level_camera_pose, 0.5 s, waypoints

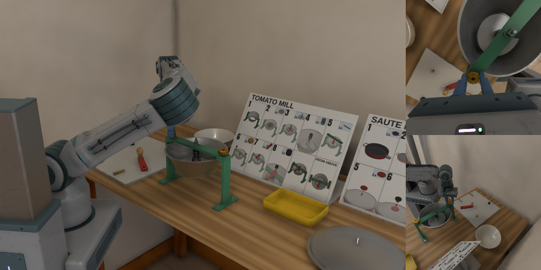R -108 474 1253, 1 100 0, -1 0 -100, 28. Camera 656, 0 36 93, 100 0 0
R473618563501600500499500400028

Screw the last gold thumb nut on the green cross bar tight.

R473618563500600500457500410000
